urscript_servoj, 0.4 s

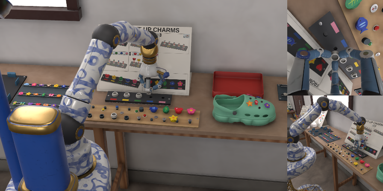R joints 22 44 0 80 0 57 -140, 567 -200 43, -1 2 -100, -47 88 2, 21, tips 0 -19 132, 16 9 132, -16 9 132. Torso joints 451. Base. Camera -1129 -495 1236, 80 15 -58, 16 -99 -4
servoj([0.3862, 0.7611, 0.0082, 1.3997, 0.0080, 0.9924, -2.4484])
rq_move(217)
set_thumb([0.000, -0.019, 0.132])
set_index([0.016, 0.009, 0.132])
set_middle([-0.016, 0.009, 0.132])
set_torso([0.451])
set_base([0.000, 0.000, 0.0000])

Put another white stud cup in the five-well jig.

servoj([0.3712, 0.7964, -0.0203, 1.4272, 0.0335, 0.9295, -2.4694])
rq_move(222)
set_thumb([0.000, -0.018, 0.131])
set_index([0.015, 0.008, 0.131])
set_middle([-0.015, 0.008, 0.131])
